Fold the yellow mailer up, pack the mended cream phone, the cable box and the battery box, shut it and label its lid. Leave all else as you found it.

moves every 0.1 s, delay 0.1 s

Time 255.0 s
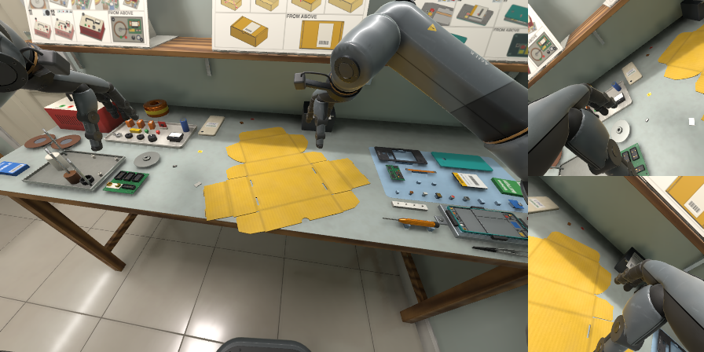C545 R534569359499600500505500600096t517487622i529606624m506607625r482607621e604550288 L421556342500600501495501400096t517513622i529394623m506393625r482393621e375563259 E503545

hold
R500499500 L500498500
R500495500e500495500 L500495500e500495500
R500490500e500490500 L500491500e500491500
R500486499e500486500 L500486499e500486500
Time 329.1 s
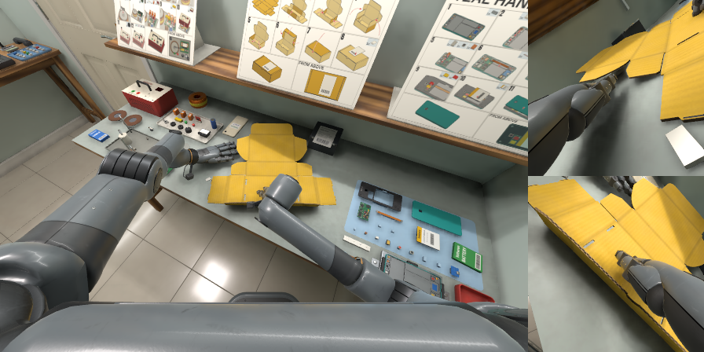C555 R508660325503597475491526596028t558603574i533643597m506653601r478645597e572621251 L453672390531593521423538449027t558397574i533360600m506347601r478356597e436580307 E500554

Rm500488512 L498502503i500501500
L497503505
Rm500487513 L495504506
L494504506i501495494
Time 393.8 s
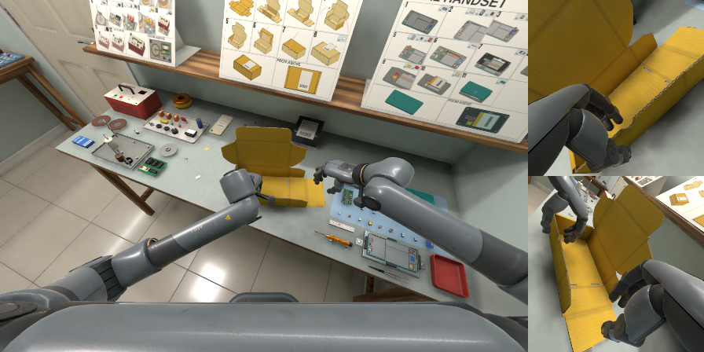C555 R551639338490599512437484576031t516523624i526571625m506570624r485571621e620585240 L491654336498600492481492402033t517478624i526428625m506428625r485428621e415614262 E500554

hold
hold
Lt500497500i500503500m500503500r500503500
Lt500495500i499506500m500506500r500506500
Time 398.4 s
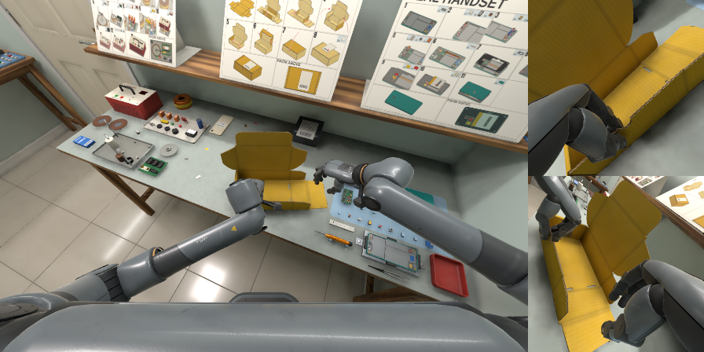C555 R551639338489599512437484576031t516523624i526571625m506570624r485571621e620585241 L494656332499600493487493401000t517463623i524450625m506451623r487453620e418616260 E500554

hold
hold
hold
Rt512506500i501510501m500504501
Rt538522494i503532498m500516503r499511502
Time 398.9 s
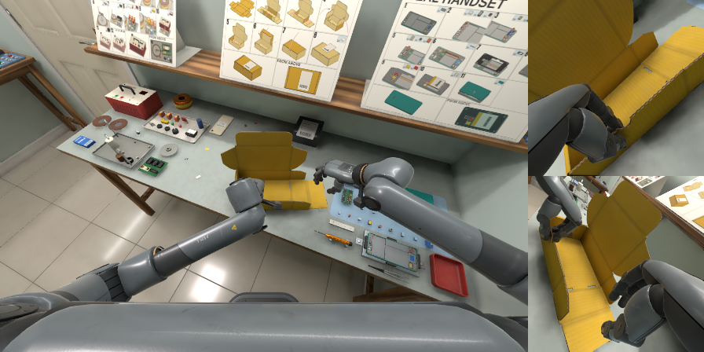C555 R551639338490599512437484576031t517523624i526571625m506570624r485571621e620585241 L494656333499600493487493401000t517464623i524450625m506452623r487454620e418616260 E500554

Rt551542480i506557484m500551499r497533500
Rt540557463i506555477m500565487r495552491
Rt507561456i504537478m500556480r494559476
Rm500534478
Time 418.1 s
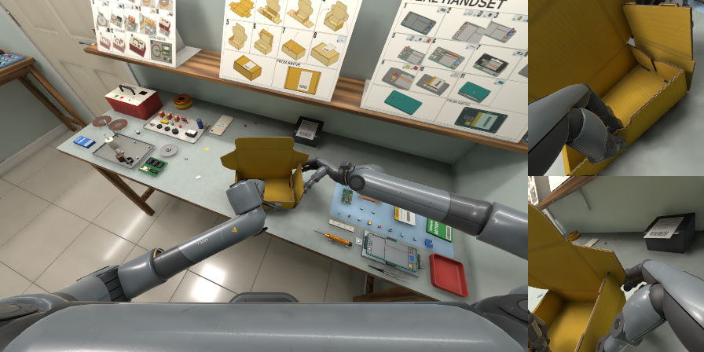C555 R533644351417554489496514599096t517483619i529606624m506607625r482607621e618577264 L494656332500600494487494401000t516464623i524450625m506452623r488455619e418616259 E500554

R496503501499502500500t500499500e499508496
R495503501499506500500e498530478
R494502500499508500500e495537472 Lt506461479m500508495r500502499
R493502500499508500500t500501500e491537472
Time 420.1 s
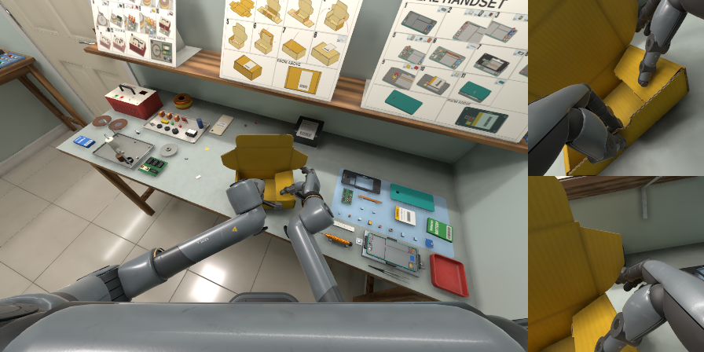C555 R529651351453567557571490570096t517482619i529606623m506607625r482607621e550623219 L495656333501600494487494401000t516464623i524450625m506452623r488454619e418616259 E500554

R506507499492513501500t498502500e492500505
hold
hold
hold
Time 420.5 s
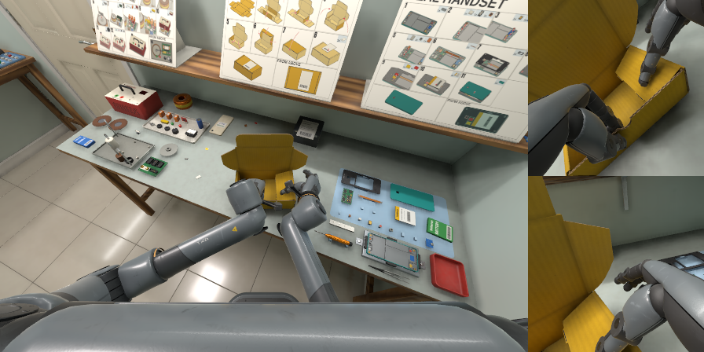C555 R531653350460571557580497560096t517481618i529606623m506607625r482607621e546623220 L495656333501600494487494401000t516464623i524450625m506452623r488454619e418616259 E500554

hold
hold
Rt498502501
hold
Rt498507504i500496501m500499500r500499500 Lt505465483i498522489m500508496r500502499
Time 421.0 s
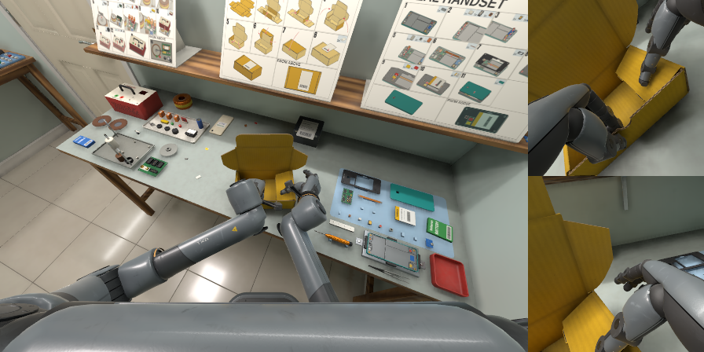C555 R531653350460572557580497560096t517481618i529606623m506607625r482607621e546623220 L495656333501600494487494401000t516464623i524450625m506452623r488454619e418616259 E500554

R500502501t499515505i499489501m500493500r501493500 Lt502483494i499510496m500504498r500501500
R499502501t500519505i499485501m500488500r501488500e507501501 Lt500501500i500499500m500499500r500499500
R499502501t500514503i499487500m500488500r501488500e511501502
R499502500t499515502i499488500m500488500r501488500e510501501 L499514498498500501500t500502500i500499500m500498500r500498500
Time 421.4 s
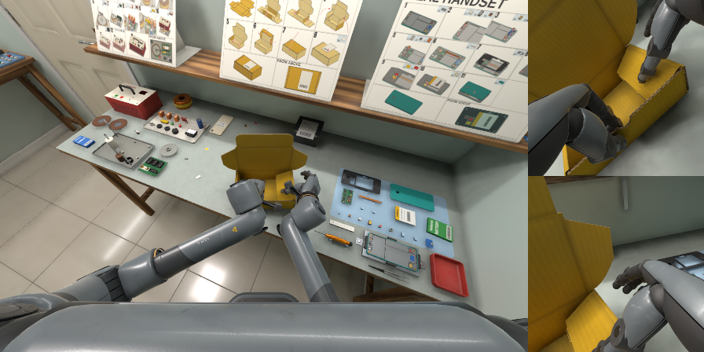C555 R530653350460572557580497560088t518492622i528593625m506598625r483598621e548623220 L495658332500600493487493401000t517465623i524448625m506451623r487453620e418616259 E500554

R499501499t499517501i499488500m500488500r501488500e509500501 Lt500502500i500499500m500498500r500498500
R498501498i499488500m500488500r501488500e509500502 Lt500503500i500497500m500496500r500496500
R498501498t499513500i499494500m500488500r501488500e509500502 L500490500t500508500i501486500m500488501r499489501
R497501499t498512500i500495500m500489500r501490500e509501503 L499474501t500512500i502480499m500486501r499484501
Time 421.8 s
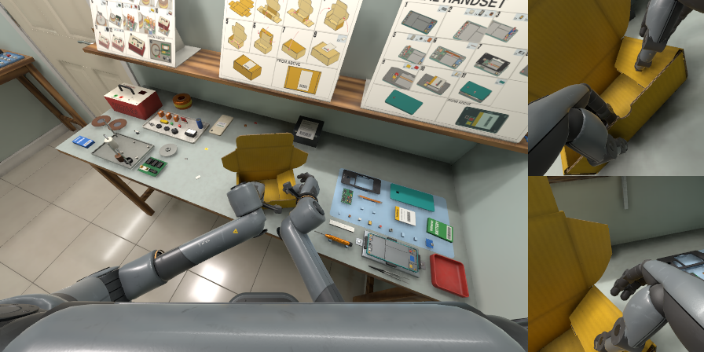C555 R529653348460572557580497560059t518506624i526579625m506584625r484583621e551623220 L494660331499600492487492401005t516468623i524445625m506447623r487450619e418617258 E500554

R497501500500500500500t498512500i500497500m500495500r500495500e509501503 L495469504502503499500m500484501r498481501
R497502499t498501500i500498500m500499500r500497500e509500503 L488474508504507499500t500504500i501493499m500490501
R498502497498502500500t500511499i499492499m500497499r500495500e508500504 L481481511507510498500
R498502496495505499500t501526495i499483497m500492498e507501507 L477487514509512497500i500502500
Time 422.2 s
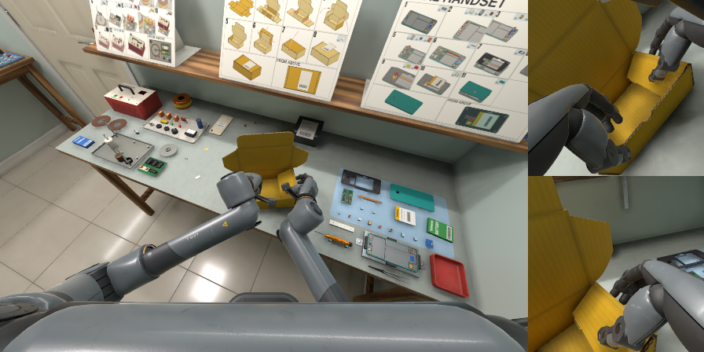C555 R528653348460572557580497559046t518514624i526577625m506577625r485576621e555623220 L490647334500600497480497402032t516478623i526428624m506431624r485431621e414614259 E500554

R499502496492508499500t502539489i498476494m500488497e503502512 L475492515509514497500
R501503496489511500500t501529491i498481495m500493498r500498500e499502515 L475493515509514497500
R501504495488512500500t500517495i499482496m500491499r500496500e496502517 L473494513507514498500
R500504495488512499500t499503500i499487498m500495501r501491500e495502519 L471494510505515498500
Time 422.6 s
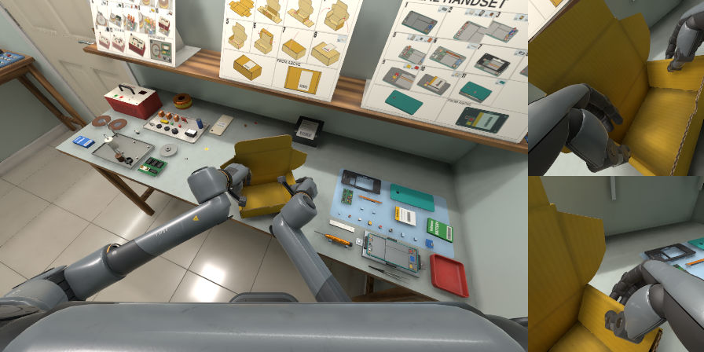C555 R529654346467579552588505548013t519537620i525567623m506566622r485571621e557624225 L480643340505599510460511409031t517477623i526429625m506430624r485430621e401607256 E500554

R500505496486511499500t498495502i499491499m500498501r501491500e494502523 L469496508503516498500
R500506498484509499500t497493501i500495499m500502501e494501526 L467497507500517499500
R499506499484508499500t496493501i500498499m500503501e495500528 L466497507499517499500r500499501
R498506500484508499500t497495501i500501500m500503501e495498529 L467497507499517499500
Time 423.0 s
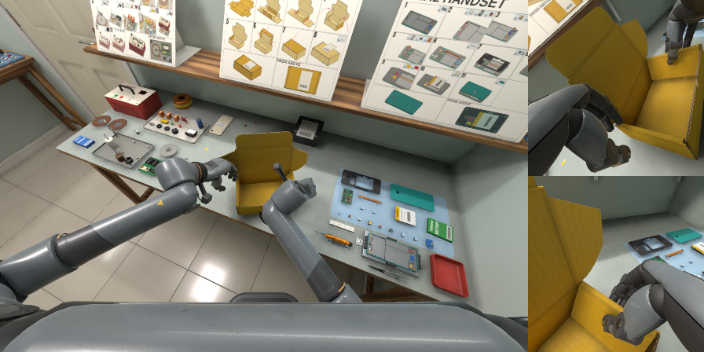C555 R529655344475588540594512531018t519529622i525562624m506564623r486562621e554625235 L467641344510599512438515423031t517477623i526429625m506430624r485430621e386592256 E500554

R499504499488506499500t498497501i500502501e496498522 L477497505500511500500
Rt498498501 L490498502500504500500
Rt499498500m500501500
L500500500
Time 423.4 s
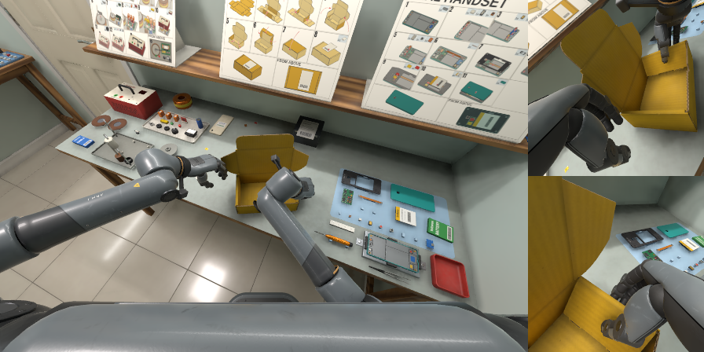C555 R528656343478593529596515523025t518523623i525565624m506566624r486561621e553624243 L459639345512599510428516432031t517477623i526429625m506430624r485429622e379578258 E500554

hold
Rt499500500
Rt499500500i500501500m500501500
Lm500499500
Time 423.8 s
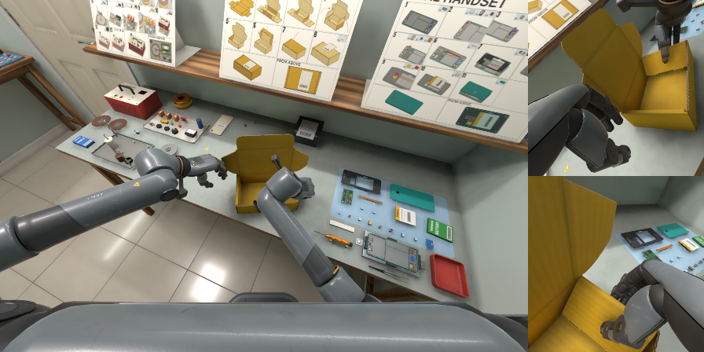C555 R528656343478593529596515523027t518522623i525565625m506566624r486561621e553624243 L459640345512599510428516432031t517477623i526429625m506430624r485429622e379577258 E500554

R499503500498500499500t500501500i500499500m500500501e501499505
R499505501495500498500t500499500i500499500m500499500r500501500e503499511
R499506501494500498500i500499500m500500499e503499513
R498506501495500497500i500500499m500500499e502498512
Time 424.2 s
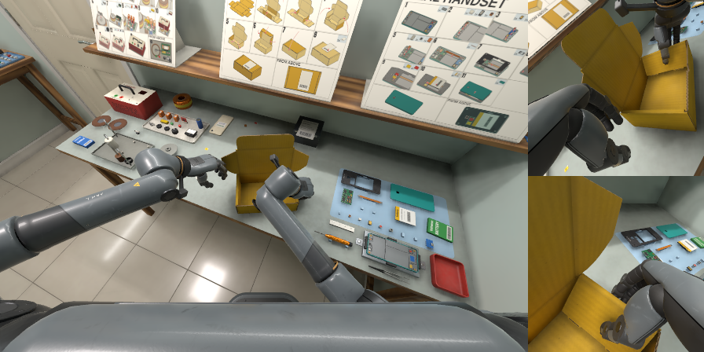C555 R528657343480595525596515522029t518521623i525565625m506567624r486562621e553624246 L459640345512599510429516432032t517477623i526429625m506429625r485429622e379577258 E500554

R498506501495500497500t500501500i500500499e500498510
R498506500495500497500i500499500
R498506500494500497500t499503500i500501500m500502501r499506500 Lm500501500
R498506500494500498500t499508500i500497500m500500501r500501500
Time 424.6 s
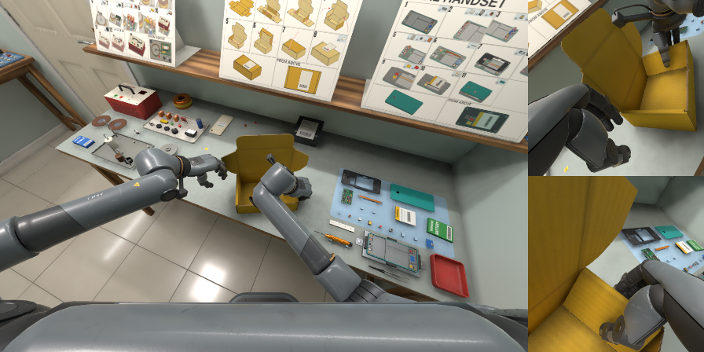C555 R527659343484597518597512521031t518520623i525567625m506567624r486562621e553623250 L459639345512599510429515432032t517477623i526429625m506429625r485429622e379577258 E500554

R498506501495500498500t499512498i500494498m500499500
R498506501495500498500t500511498i499492498m500498499r500497500
Rt500506499i499493499m500497500r500498500
Rt500502500i500496500m500499500r500497500 Lm500499500
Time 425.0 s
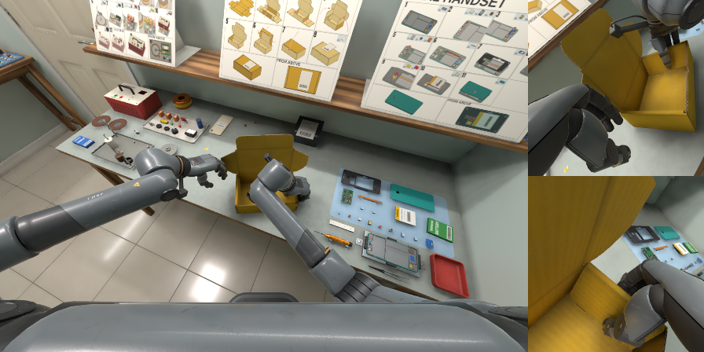C555 R527661343487599510597511520023t517527623i525566624m506566624r486563621e551622254 L459639345512599510429515432031t517477623i526429625m506430624r485429622e379577258 E500554

Rt501500500i500497500
Rm500501500
Rt500502500i500495499
R499502500t501515497i499488497m500496499
Rt503528490i498481493m500492497
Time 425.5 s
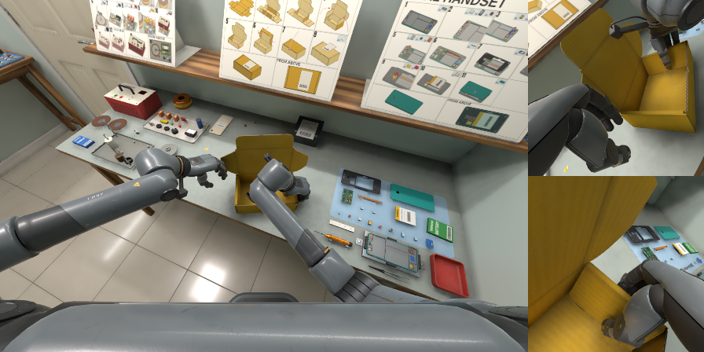C555 R527661343487599510597511520024t518525623i525566625m506566624r486561621e551622254 L459639345512599510429515432031t517477623i526429625m506429625r485429622e379577258 E500554

Rt504536485i498476490m500490496
Ri498475490
Rt504534485i498473489m500490496r500498500
Rr500497500
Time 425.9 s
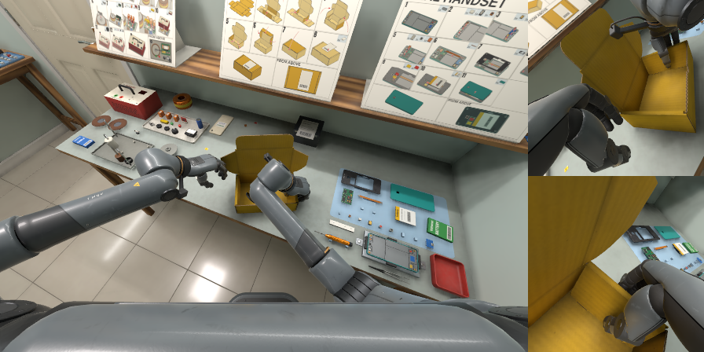C555 R527661343487599510597511520017t518530622i525565624m506563623r486561621e551622254 L459639345512599510429515432032t517477623i526429625m506429625r485429622e379577258 E500554

Rr500498500
Ri498474489m500490497r500497500
Rt500507500i499489497m500489495r501492497
R500500500500499500500t502514498i499485493m500486491r501485493
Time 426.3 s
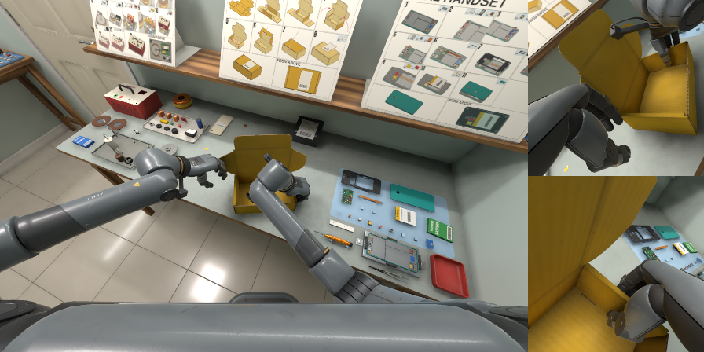C555 R526662343487599510597511520004t517538620i525559623m506557622r486558621e551622254 L459640345512599510429515432032t517477623i526429625m506429625r485429622e379577258 E500554

Rr501485492 Lr500500499
Ri499487494m500491493r501486491
Rt502518495i499490495m500494496r501486491 Lr500500499
Rt501518496m500495497r501487490
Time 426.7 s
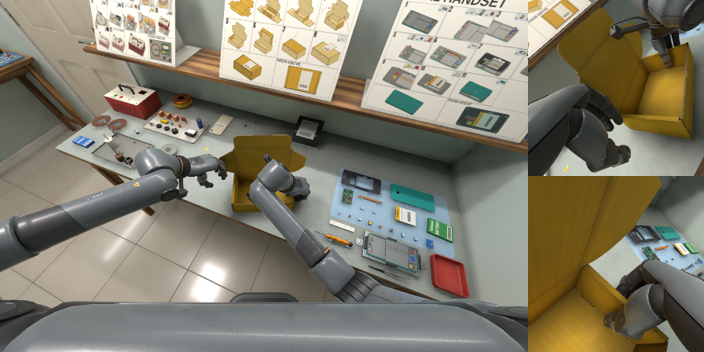C555 R526662343487599510597511521004t517533624i524555622m506552618r487547616e551622254 L459640345512599510429515432032t517477623i526429625m506429625r485429621e379577258 E500554

Rt501517496i499490495m500496498r501487490
Rt500517497i499489495r501487490
R500500500 Lr500500501
hold
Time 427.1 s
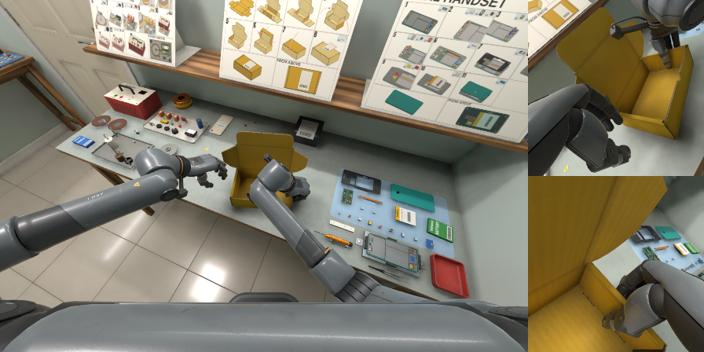C555 R526662343486599510597511521005t518531625i524555622m506550617r488542613e551622254 L459640345512599510429515432032t517477623i526429625m506429625r485429620e379577258 E500554

Rt499518496i499489495m500497498r501488489
Rt499516497i499488494m500494496r501488489
Ri499487494m500493495
Rt498517495i500503501m500508506r500503503
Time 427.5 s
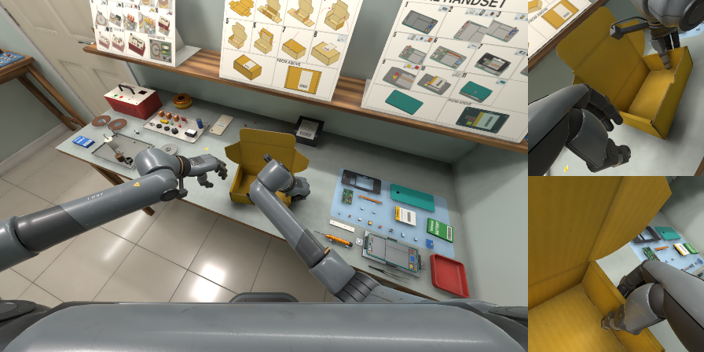C555 R526662343487599510597511521005t519530626i524555622m506548616r488539611e551622254 L459640345512599510429515432032t517477623i526429625m506429625r485429621e379577258 E500554

Rt500534488i500499500m500510507r498520511
Rt503547478i499490496m500505505
Rt504545476i498479491m500496499r499509505
Ri498480492r501492496
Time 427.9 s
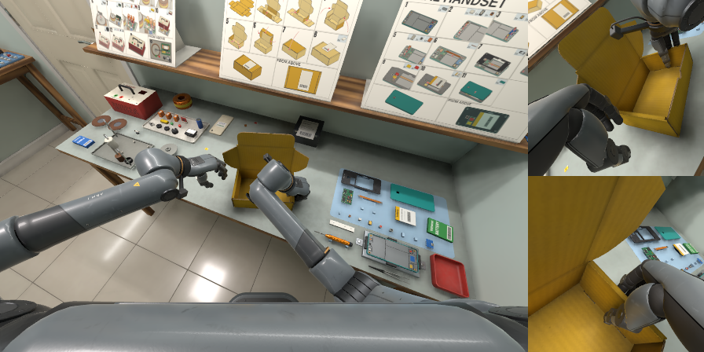C555 R526662343487599510597511521004t518539625i525560624m506557622r487554620e551622254 L459640345512599510429515432032t517477623i526429625m506429625r485429621e379577258 E500554

Rt506539478i498477490m500489495r500496498
Rr500498500
Rt505535482i498480491m500490495r500499500
Rt505531486i499482493m500491496r500499500
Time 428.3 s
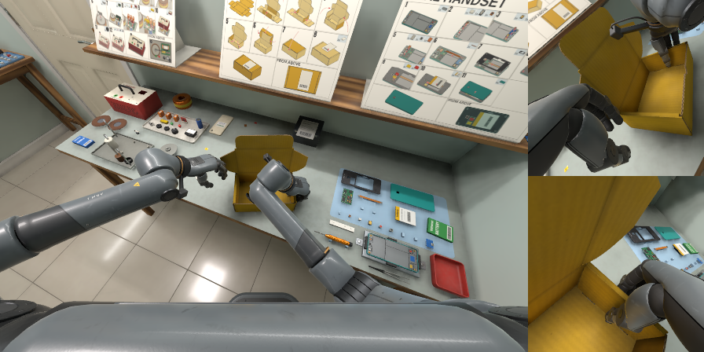C555 R526662343487599510597511521003t517539624i525560624m506557622r487554620e551622254 L459640345512599510429515432032t517477623i526429625m506429625r485429621e379577258 E500554

Rt504527488i499485494m500492496r500501500
Rt501511497i500494498m500497499r500501500
Rt499500500i500501500m500501500
Rt500499499m500502500r500501500
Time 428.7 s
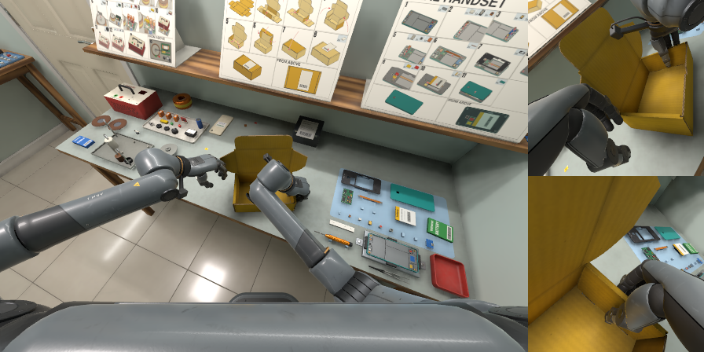C555 R526662343487599510597511521004t518538625i525560623m506557622r487555620e551622254 L459640345512599510429515432032t517477623i526429625m506429625r485429621e379577258 E500554

Rt500499499i500502500m500502500r500502500
Rt500499499i500502500m500503500r500503500
Rt500495500i501505501m500505501r499506500
Rt500488499i501511500m500509501r499510500
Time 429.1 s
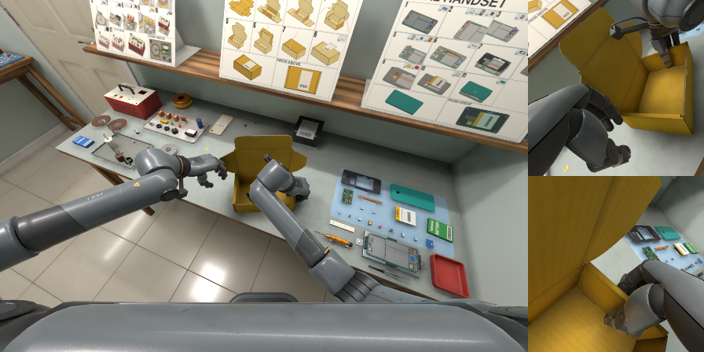C555 R526662343487599510597511521010t517535624i525563624m506560622r487557620e551622254 L459640345512599510429515432032t517477623i526429625m506429625r485429621e379577258 E500554

Ri501509501m500507502
Rt499494499i500504500m500503501r500506501
Rt499499500i500499501m500500501
Ri500496500
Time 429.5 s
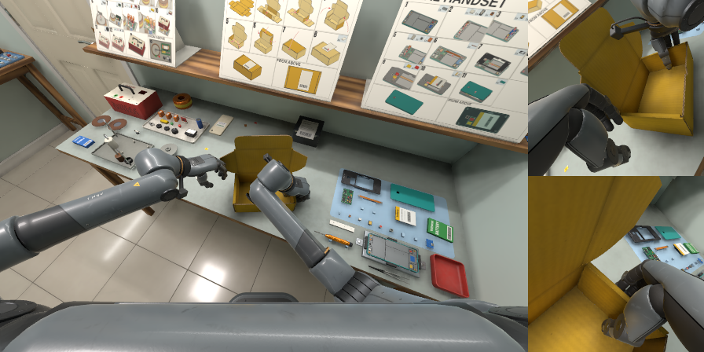C555 R526662343487599510597511521028t517525623i526572624m506567624r486567621e551622254 L459640345512599510429515432032t517477623i526429625m506429625r485429621e379577258 E500554

Rt500501500i500496500
Rt500501500i500496500
Ri500498500
R500499500t500497500i500502500m500503500r500503500
R500492500501495500500t500492500i501509500m500509500r499509500
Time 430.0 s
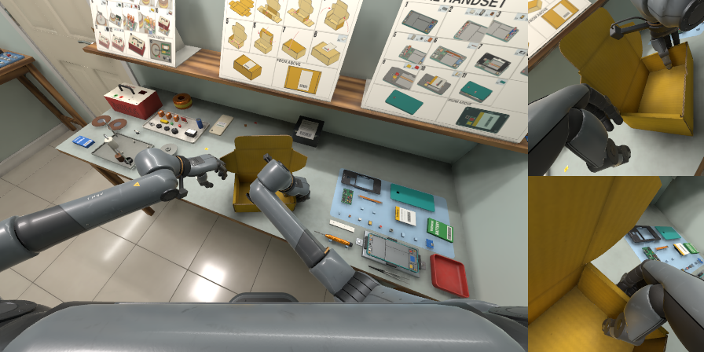C555 R526662343487599510597511521024t517526624i525567625m506567625r486567621e551622254 L459640345512599510429515432032t517477623i526429625m506429625r485429621e379577258 E500554

R500484500502490501500t500486500i501514500m500514500r499512500
R501481499502487502500t500486500i501514500m500514500r499513500
R502481499502486502500
R503483500501486500500
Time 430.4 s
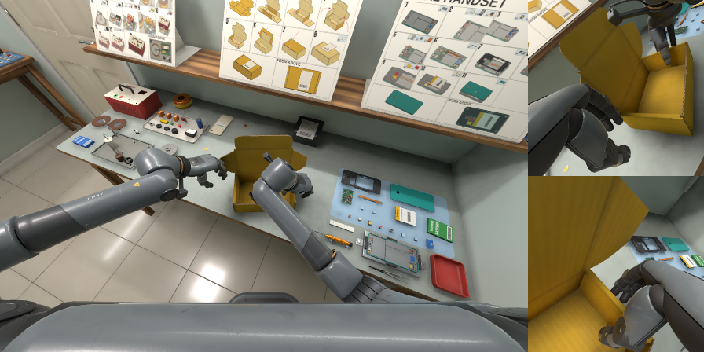C555 R526655343483598510593512536052t517513624i527581625m506581625r484581621e554623252 L459640345512599510429515432032t517477623i526429625m506429625r485429621e379577258 E500554

R503485501499485498500i500501500e517498503
R503486501498483496500e522496508
R504486501497483496500e521496508
R504489500498484497500e518497505
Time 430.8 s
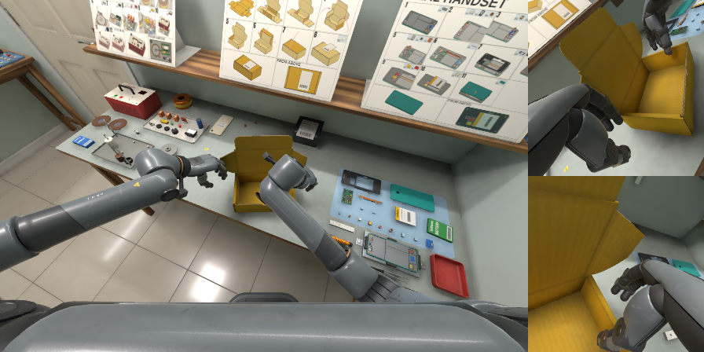C555 R528648343486599505582509557058t517510624i527584625m506584625r484583621e562622253 L459640345512599510429515432032t517477623i526429625m506429625r485429621e379578258 E500554

R502492501499484497500
R500495501500483497500
R500497501501483497500
R500499501501483497500
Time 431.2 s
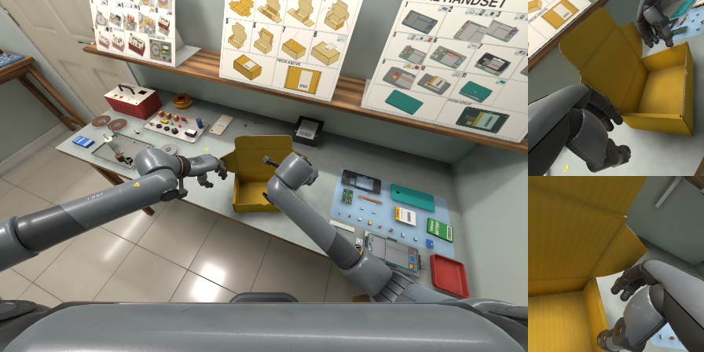C555 R529645343490599501565506576058t517509624i527584625m506584625r484583621e570621254 L459640345512599510429515432032t517477623i526429625m506429625r485429621e379577258 E500554

R500499501501483497500
R500499501501484497500
R499499501501484497500
R500498501501483497500
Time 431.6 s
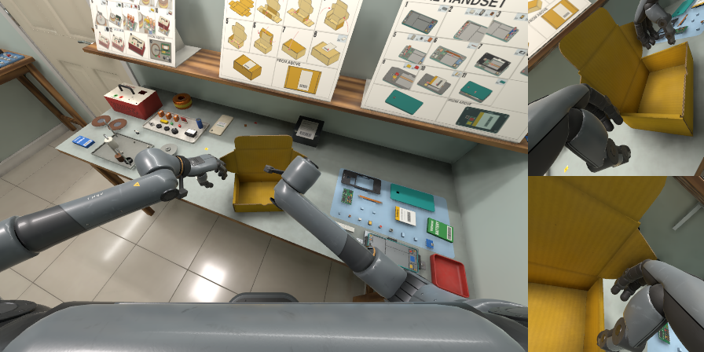C555 R529645343495600501544502590058t517509624i527584625m506584625r484583621e577619253 L459640345512599510429515432032t517477623i526429625m506429625r485429621e379577258 E500554

R500498501501483498500
R500499501501484498500e517492502
R500500501501484497500
R500505501500489498500
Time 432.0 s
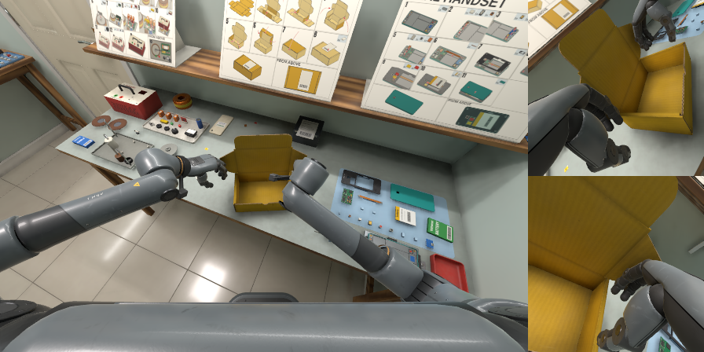C555 R529644344499600502519498598058t517509624i527584625m506584625r484583621e584616253 L459640345512599510429515432032t517477623i526429625m506429625r485429621e379577258 E500554

R500510501500495499500
R500509500
hold
hold
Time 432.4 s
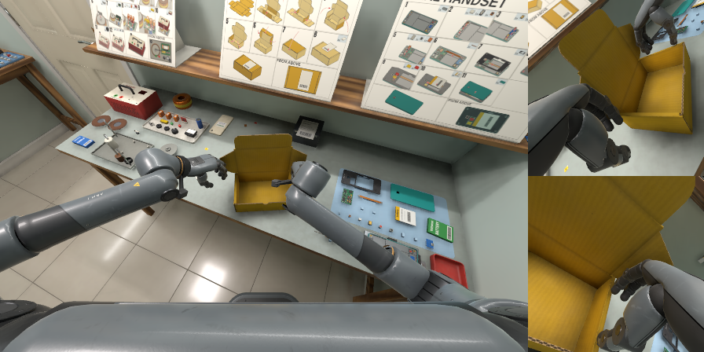C555 R529647344501600502511498599058t517509624i527584625m506584625r484583621e587615253 L459640345512599510429515432032t517477623i526429625m506429625r485429621e379577258 E500554

hold
R500501500
R500504500
R500506500
R501509500t501501500
R501512500
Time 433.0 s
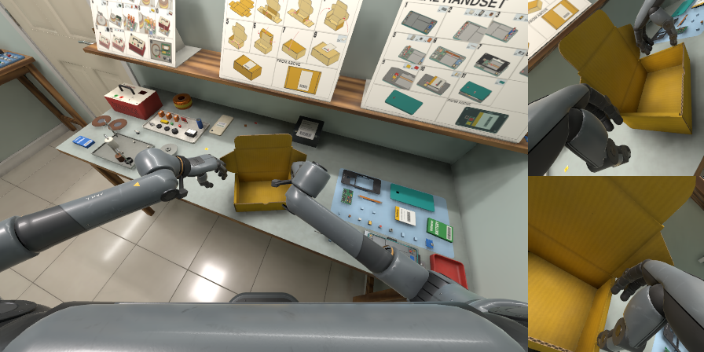C555 R528647345500600502511498599058t516509623i527584625m506584625r484583621e586615254 L459640345512599510429516432032t517477623i526429625m506429625r485429621e379578258 E500554

R501513500
R501513499500500500500
R502514499t501502501
Rt502503501
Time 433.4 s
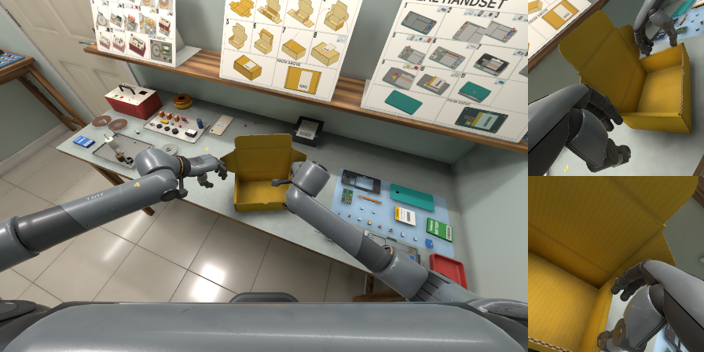C555 R528648345499600502511498599059t516508623i527584625m506584625r484583621e586615254 L459640345512599510429516432032t517477623i526429625m506429625r485429621e379578259 E500554

hold
hold
R506495496501500504500t502503501 L489497492501492499500
R513479493501499508500 L478494484503485498500
R525473489502494503500 L471495488504485498500
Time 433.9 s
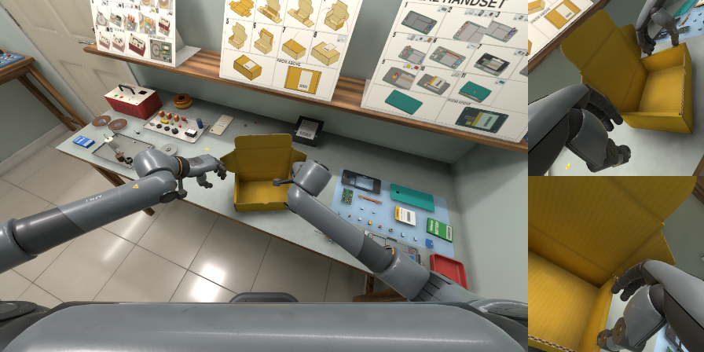C555 R529647344497600500511500599057t517511624i527584625m506584625r484583621e587615252 L457639343512599511432516429032t517477623i526429625m506429625r485429621e378577254 E500554

R537482484502489496500t499499499 L467497498503487498500
R543492485502488494500 L464501515502489499500
R544497488500489495500 L462504528502491499500
R545502489498490497500e533471474 L461505533502492499500
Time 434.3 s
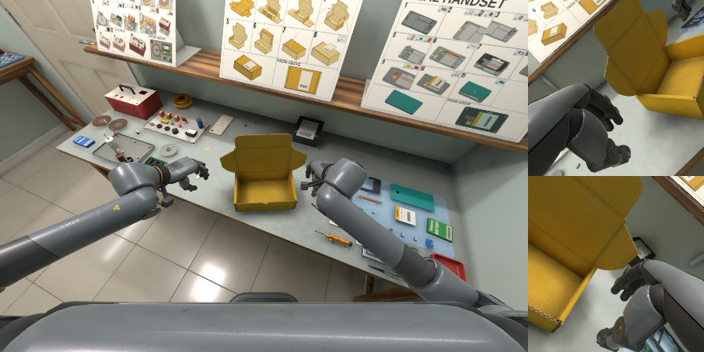C555 R544639339498600503498497600056t517511624i527584625m506584625r484583621e600609243 L443638344512598518448522417032t517477623i526429625m506429625r485429621e376577244 E500554

R542505488498492498500e529471476 L460505533503492499500
R525503491499496499500 L460504531503492499500
R508501497499499500500 L463504529502493499500
L476503519501496500500
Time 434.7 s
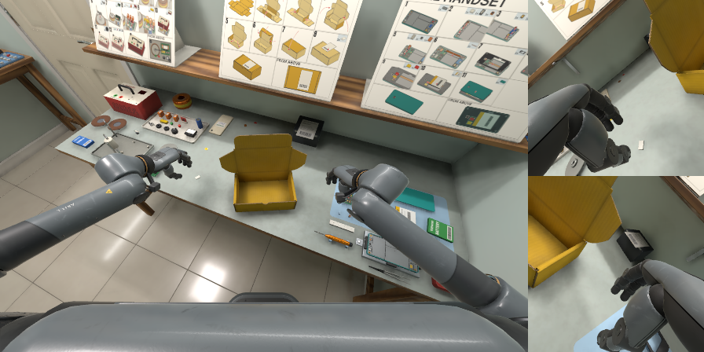C555 R560640333501600501486499599057t517510623i527584625m506584625r484583621e611598232 L426639358512597523459526413032t517477623i526429625m506429625r485429621e376576247 E500554

hold
hold
hold
hold
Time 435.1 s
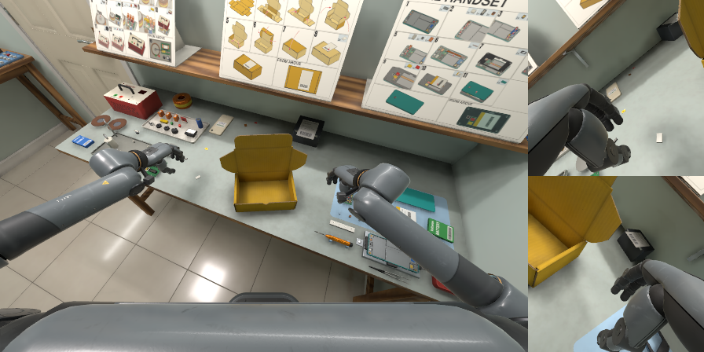C555 R560640333501600500486500599057t517510623i527584625m506584625r484583621e612598232 L420640363511596524462527411032t517477623i526429625m506429625r485429621e376575249 E500554

hold
Lt505498501i500496501
R500500500 Lt528486498i502476500m500487503r500495501
Lt547466486i505454492m500461502r498478502
